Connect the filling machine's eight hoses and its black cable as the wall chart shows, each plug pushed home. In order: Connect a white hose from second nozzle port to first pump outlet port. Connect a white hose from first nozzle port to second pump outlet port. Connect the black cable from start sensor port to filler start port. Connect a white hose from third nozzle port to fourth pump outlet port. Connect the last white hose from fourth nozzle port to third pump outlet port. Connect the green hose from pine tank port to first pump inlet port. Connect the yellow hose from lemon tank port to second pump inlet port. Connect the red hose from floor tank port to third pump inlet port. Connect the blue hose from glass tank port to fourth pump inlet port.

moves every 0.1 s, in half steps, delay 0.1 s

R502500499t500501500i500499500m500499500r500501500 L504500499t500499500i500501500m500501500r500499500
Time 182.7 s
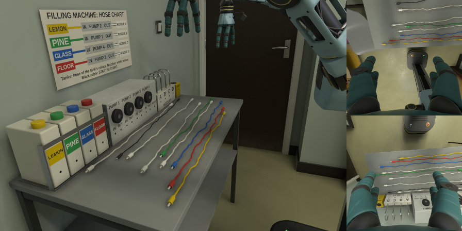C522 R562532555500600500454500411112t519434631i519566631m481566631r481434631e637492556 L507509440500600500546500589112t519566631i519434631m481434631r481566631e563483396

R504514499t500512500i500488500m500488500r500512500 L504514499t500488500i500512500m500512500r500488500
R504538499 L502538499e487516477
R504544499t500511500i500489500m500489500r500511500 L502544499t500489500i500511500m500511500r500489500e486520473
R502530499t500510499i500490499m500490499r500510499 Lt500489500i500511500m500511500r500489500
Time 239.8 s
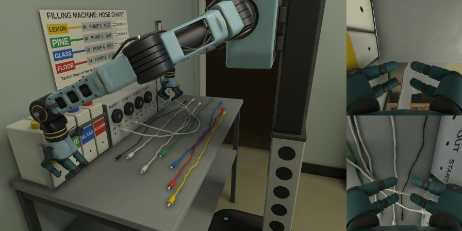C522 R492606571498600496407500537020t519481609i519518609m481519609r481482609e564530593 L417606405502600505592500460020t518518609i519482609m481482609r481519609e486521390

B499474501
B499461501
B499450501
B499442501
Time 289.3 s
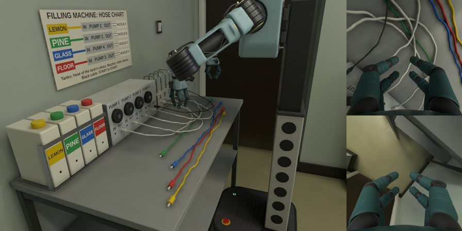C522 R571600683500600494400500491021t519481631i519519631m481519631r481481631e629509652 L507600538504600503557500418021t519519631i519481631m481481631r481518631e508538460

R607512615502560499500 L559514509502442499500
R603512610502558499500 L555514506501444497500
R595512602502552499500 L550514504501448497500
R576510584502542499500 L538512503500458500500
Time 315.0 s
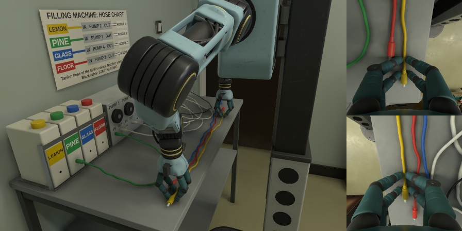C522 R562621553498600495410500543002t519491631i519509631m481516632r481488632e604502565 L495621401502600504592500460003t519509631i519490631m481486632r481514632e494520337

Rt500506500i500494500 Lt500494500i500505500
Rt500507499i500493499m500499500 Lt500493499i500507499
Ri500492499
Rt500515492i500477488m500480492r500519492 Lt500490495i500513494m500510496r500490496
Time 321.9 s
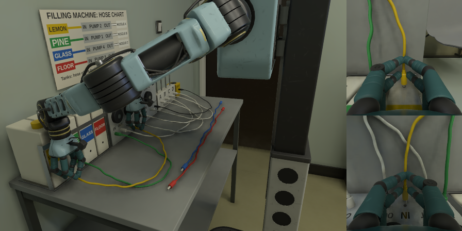C522 R457612504505600498459500409000t519498630i519507633m481513631r481490630e522535532 L414611415505600498458500409000t519504631i519494631m481488631r481511630e469530373

hold
hold
hold
hold
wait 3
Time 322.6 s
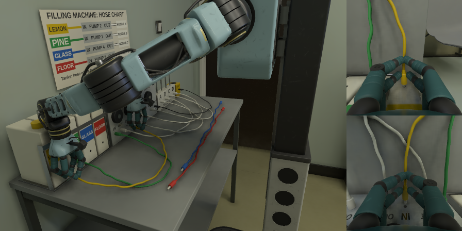C522 R457612504505600497459500409000t519498630i519507633m481513631r481490630e523535533 L414611415505600498457500410000t519504631i519494631m481488631r481511630e469530372

R497500503
R493500505500502500500
R490500507
R492500506
R492500506
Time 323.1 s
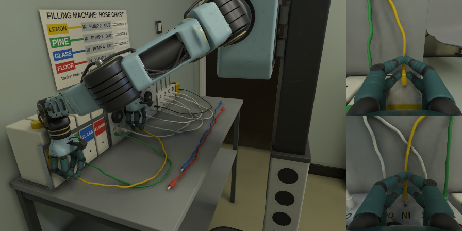C522 R456612504505600497458500409000t519498630i519507633m481513631r481490630e522535532 L414611415505600498457500410000t519504631i519494631m481488631r481511630e469530372

R492500506
R490500507
R492500506
R493500505
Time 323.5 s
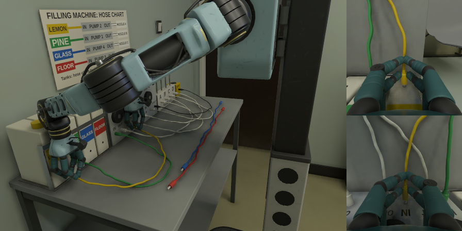C522 R454612505506600497458500409000t519499630i519507633m481514631r481490630e521535530 L414611415505600498457500410000t519504631i519494631m481488631r481511630e469530372

L499498503
hold
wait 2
R496498506503500507500 L497498503501500502500
R496498506506500515500 L495498504502500504500
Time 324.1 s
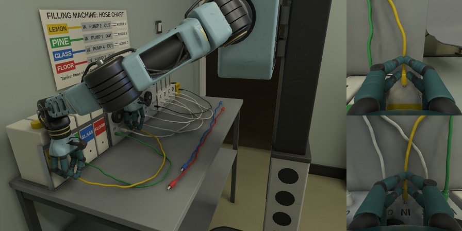C522 R454612505505600497458500409000t519499630i519507633m481513631r481490630e521535530 L414611415505600498457500410000t519504631i519494631m481488631r481511630e469530373

R492496508509500520500 L493496505502500505500
R491496508508500518500 L490496507502500505500
R484496509504500514500 L488496507
R482496510 L484496509
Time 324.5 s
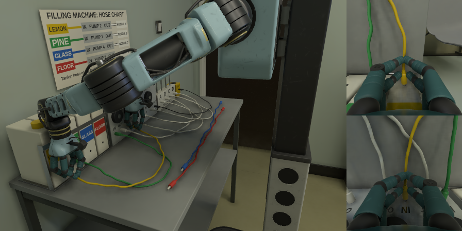C522 R453612505496600502459500409000t519498630i519507633m481514631r481490630e523536534 L414611416503600499457500410000t519504631i519494631m481488631r481511630e469530372

R477498512 L481498511
R476498515 L477498512
R476498515
hold
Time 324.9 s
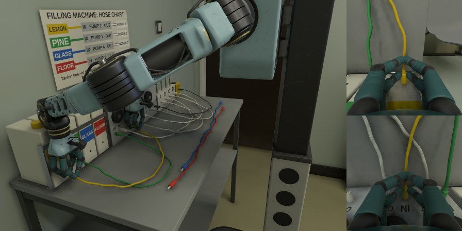C522 R453612505495600502459499409000t519498630i519507633m481513631r481490630e522535532 L413611416503600499457500410000t519504631i519494631m481488631r481511630e468530375

R479498511502502504500
R480498513
hold
hold
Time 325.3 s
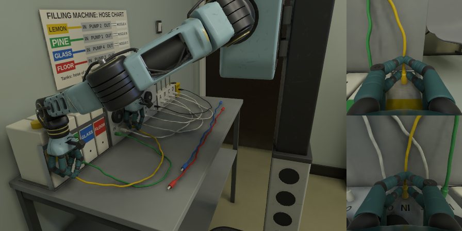C522 R452612506495600502459500409000t519499630i519507633m481513630r481490630e522535532 L412611416502600499457500410000t519504631i519494631m481488631r481511630e468530375

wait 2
Rm500456464
L482500510
R480500513 L481500513
hold
L479500511
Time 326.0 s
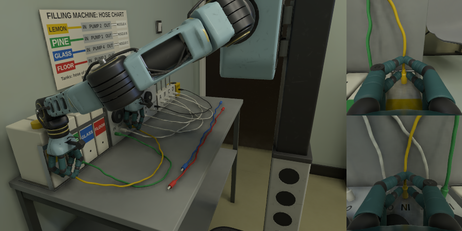C522 R452612506494600502459500409000t519499630i519507633m481513630r481490630e522535532 L412611416503600499457500410000t519504631i519494631m481488631r481511630e468530376

hold
R478500514
hold
hold
hold
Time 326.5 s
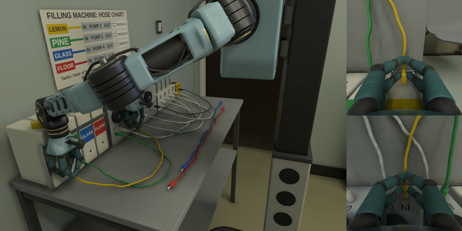C522 R452611506494600502459500409000t519499630i519507633m481513630r481490630e522535532 L412611416503600499457500410000t519504631i519494631m481488631r481511630e468531376

hold
hold
hold
R481504511
hold
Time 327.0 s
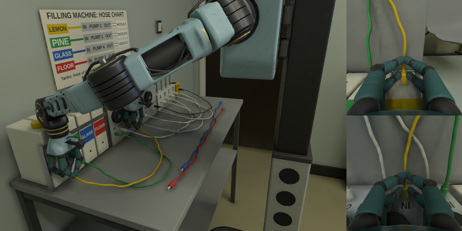C522 R452611506494600502459499409000t519499630i519507633m481513630r481490630e522535532 L412611416503600499457500410000t519504631i519494631m481488631r481511630e468531376

hold
hold
R492504506t499526480i500457461m500459469r500539468 L492500508t499470478i500541465m500542468r500459468
R501504502t500511491i500474481m500474485r500524485e505496517 L502500504t499486490i500524484m500526485r500475485e507490475
R503504503t500491500i500501496m500496498r500501498 L503500501t499507498i500498497m500503498r500498498e503490477
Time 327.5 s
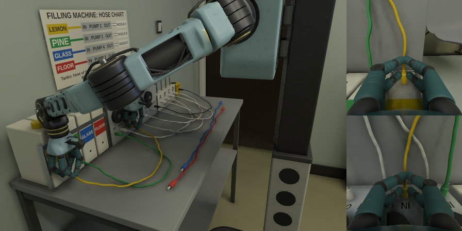C522 R452611506494600502458499409000t519498630i519507632m481513630r481490630e522535533 L412611416502600499457500410000t519504631i519494631m481488631r481511630e468530374

Rt500484502i500512499m500505501r500491501 L503500501t499514500i500488500m500494501r500507501
R502502504t500483502i500514500m500506501r500491501 Lt499515500i500485500m500493500r500507500
Rt500489502i500515501m500505501r500491502 Lt500511501i500485501m500493500r500507500
Rt500496500m500504500r500495501 Lt500504500i500493501m500496500r500504500
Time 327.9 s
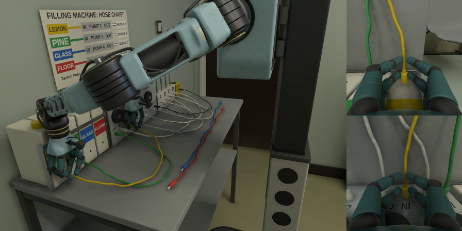C522 R451612506493600503458499409017t519483631i519516631m481518631r481483631e523535534 L412611417502600499457500410017t518517631i519484630m481483631r481517631e468529373

R506494499i500502500m500501500r500497500 L506494499i500499500m500499500r500501500
R517474495t500501500i500498500m500499500 L512480497t500499500m500501500
R533452490r500501500 L523462492i500502500
R566434495499506498500 L544444485500496500500
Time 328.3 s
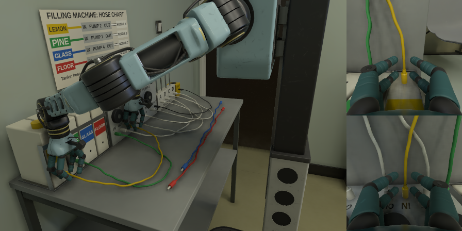C522 R453610506493600503458499409023t519481631i519520631m481519631r481479631e524534537 L413610416502600499457500410023t518519631i519480631m481481631r481519631e469528370

R596430506497516499500r500502500 L565436478500492500500
R620448535496530495500 L584444478500478500500
R630470563495542493500 L599460481501464497500
R635488583494550492500 L601476486500454496500
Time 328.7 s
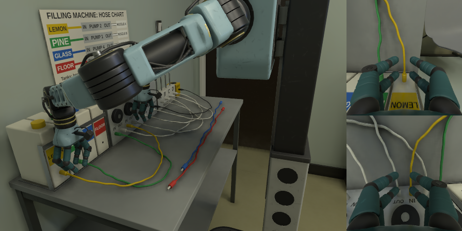C522 R465600506493600502451498413021t519482631i519519631m481518631r481481631e532532548 L421601413501600499462500408021t518519631i519481631m481481631r481519631e472524360

R633496590492554491500e620480578 L596488490499450494500
R632498592492554491500 L593496492499448494500
R633500594494554492500 L591500493500446496500
R633500594494554492500 L591504493500446496500
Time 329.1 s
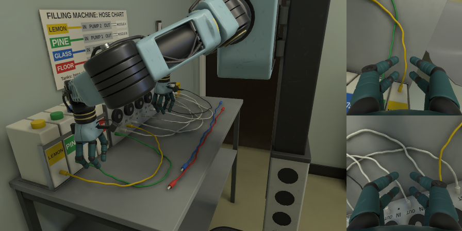C522 R490598523497600499425497434021t519482631i519519631m481518631r481481631e559528565 L440598411503600500493500400021t518519631i519481631m481481631r481519631e480520349

R633502594495554493500 L591506493500448496500
R633504594495554493500 L590512491501448497500
R631506595496554495500 L588516492501448497500
R631508595498554495500 L588520492501448497500
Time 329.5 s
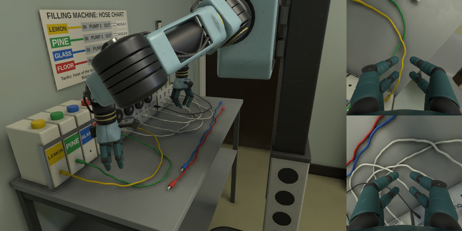C522 R513599539499600496408498461021t519482631i519519631m481518631r481481631e583517570 L455599410504600501524500403021t518519631i519481631m481481631r481519631e485518343

R629508594498554496500 L588522492501448497500
R629510594498554496500 L586524491501448497500
R629510594499554498500 L586526491501448497500
R627512595499554498500 L585530489501448497500
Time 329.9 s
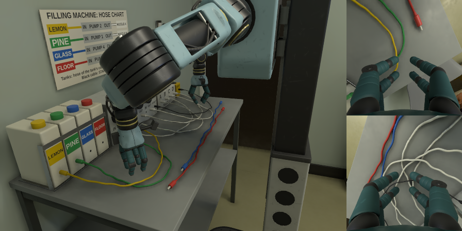C522 R535601555500600495400499493021t519482631i519519631m481518631r481481631e601503567 L470603408504600503553500415021t518519631i519481631m481481631r481519631e489516340

R627512595499552498500e562438466 L583532490500448500500
R622512593500550500500e549452467 L576530489500452500500
R615510587500546500500e540464472 L568526490500458500500
R592508571502538499500 L553520492502466499500
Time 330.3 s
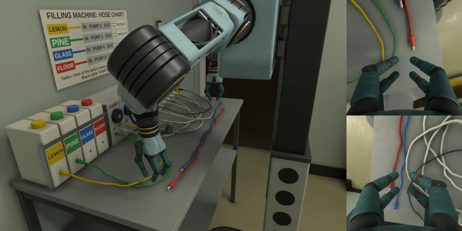C522 R556603572498600494403500524021t519482631i519519631m481518631r481481631e610493561 L483609407503600504576501435021t518519631i519481631m481481631r481519631e491517338

R571506552502530499500 L541516495501474497500
R542504530 L523510497
hold
L504500498500498500500
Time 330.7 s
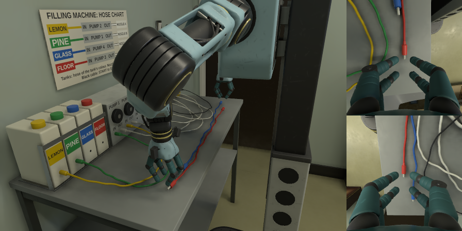C522 R568604581497600495408499539021t519482631i519519631m481518631r481481631e612491559 L490611406503600505584500446021t518519631i519481631m481481631r481519631e492517338

L501500497
hold
hold
hold
R501500497 L499500498
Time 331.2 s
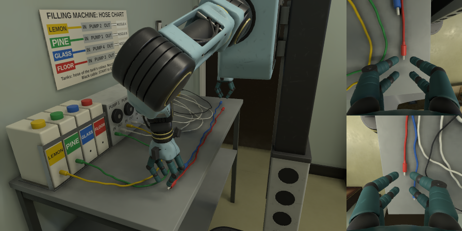C522 R568604581498600495408500539021t519482631i519519631m481518631r481481631e612491559 L490611406503600505585500447021t518519631i519481631m481481631r481519631e492517338

R500500496 L498502496
hold
R500498496
hold
hold
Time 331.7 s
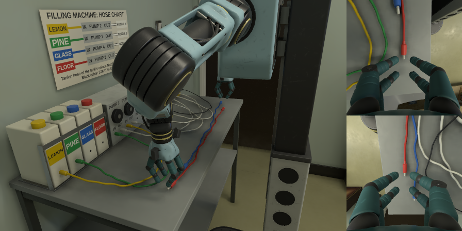C522 R568604580498600495408500539021t519482631i519519631m481518631r481481631e612491559 L490612406503600505585500447021t518519631i519481631m481481631r481519631e492517338

hold
R494514487500502500500 L511504515
R486532473 L523510532e485532520
R480548459 L533518549e476552535
R478554455 L534522557
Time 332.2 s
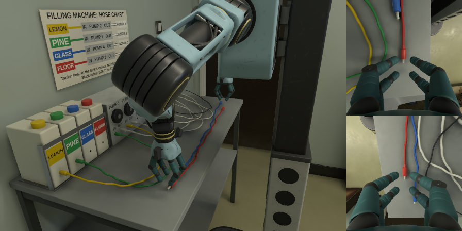C522 R566609577498600495408500540021t519482631i519519631m481518631r481481631e610493561 L493613410503600505585500447021t518519631i519481631m481481631r481519631e490522340

R480558461499502498500 L532530554500502500500
R486558467 L525536542
R491550480 L518536525
R497538488 L508532509
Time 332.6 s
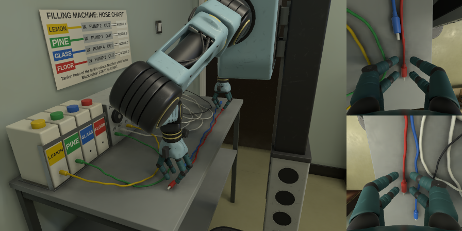C522 R563619571499600495409501541021t519482631i519519631m481518631r481481631e605500564 L497619418503600504584500446021t518519631i519481631m481481631r481519631e487532347

R500522496 L504520500
hold
L501502497
Rm500501500
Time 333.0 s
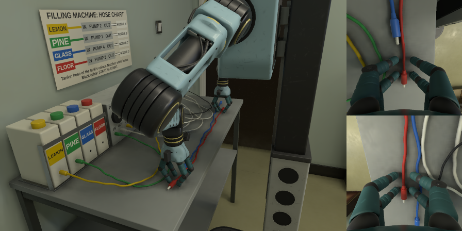C522 R562621571498600495409500541021t519482631i519519631m481518631r481481631e604502565 L497621418503600505584500446021t518519631i519481631m481481631r481519631e488533348

hold
Rt500505500i500496500m500495500r500505500 Lt500496500i500504500m500504500r500496500
Rm500496500
R502500499t500505500i500496500 Lt500496500i500504500
Rt500505500i500496500m500495500r500505500 Lt500496500i500504500m500504500r500496500
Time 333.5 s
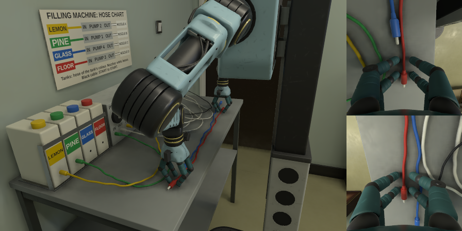C522 R562621571498600495409500541014t519486631i519516631m481517631r481484631e604502565 L497621418503600504584500446015t518516631i519484631m481483631r481517631e488533348

Rt500505500i500496500r500505500 Lt500496500i500504500m500504500r500496500
Rt500505500i500496500m500496500r500505500 Lt500496500i500504500m500504500r500496500
Rt500505500i500496500m500501500r500500499 Lt500496500i500504500m500504500r500496500
Rt500505500i500496501 Lt500496500i500504500m500499500r500501500
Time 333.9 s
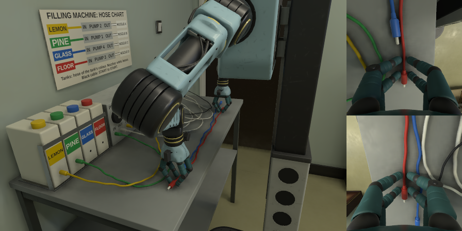C522 R563621571499600495409501541006t519491631i519512631m481515631r481486632e604502565 L497621418503600504584500446007t518512631i519488631m481485631r481514631e488533348

Rt500505500i500496501 Lt500496500i500504500r500501500
Rt500506500i500495500 Lt500496500i500504500
Rt500507499i500493499 Lt500495500i500505500
Ri500492499r500499501 Lt500495500
